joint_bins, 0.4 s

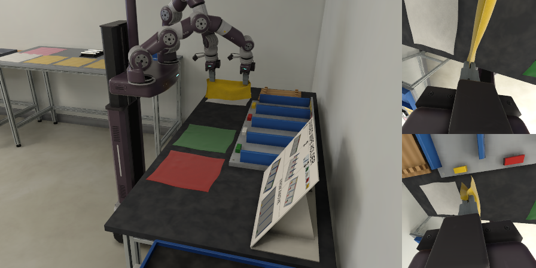R joints -31 55 0 65 17 53 22, 515 145 1027, -1 26 -96, -1 -96 -26, 2. L joints -20 10 21 124 -26 33 44, 330 147 1027, 0 26 -97, 0 -97 -26, 2. Torso joints 776. Base. Camera 743 -1620 1567, -23 87 -44, 96 26 0

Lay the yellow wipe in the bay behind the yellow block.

132 142 124 108 157 131 110 0 131 137 128 114 102 151 145 0 128 128 128 128
